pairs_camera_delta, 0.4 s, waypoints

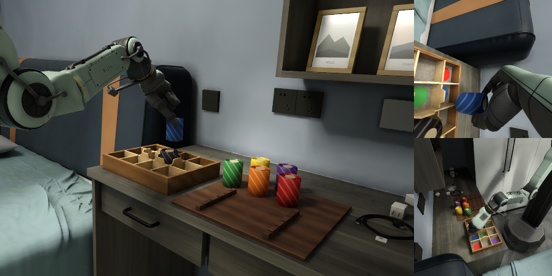R -106 -59 969, 57 79 23, -10 -22 97, 32, tips 19 21 149, 20 89 150, 8 54 76, -14 51 68. Camera 311, 6 -98 -21

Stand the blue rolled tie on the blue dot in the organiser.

position x=-17 y=+18 z=+13 rotation rx=+0.0 ry=-0.1 rz=-0.4 grip=-15 thumb thumb_x=+0 thumb_y=+9 thumb_z=-1 index index_x=+0 index_y=-9 index_z=-1 middle middle_x=+0 middle_y=+0 middle_z=+0 ring ring_x=+0 ring_y=-1 ring_z=+0
